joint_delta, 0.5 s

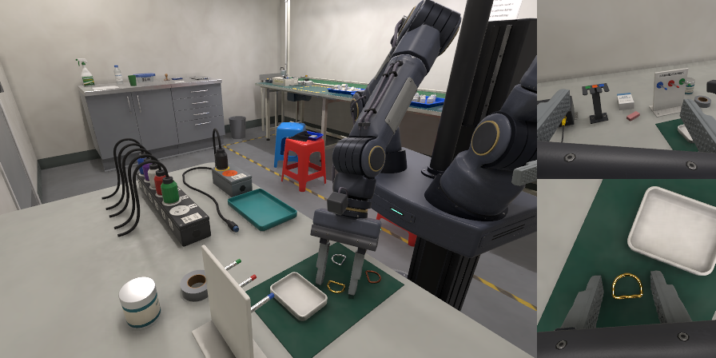R joints -70 72 -40 86 49 27 149, 461 206 17, 32 28 -91, 66 -75 0, 47. L joints 63 -9 -17 140 90 79 21, 307 404 255, 100 -6 -7, -6 -99 -12, 110. Torso joints 446. Camera 721 527 403, -35 -84 -42, -92 39 -2

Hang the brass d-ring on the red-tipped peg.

R494494494504499502505472
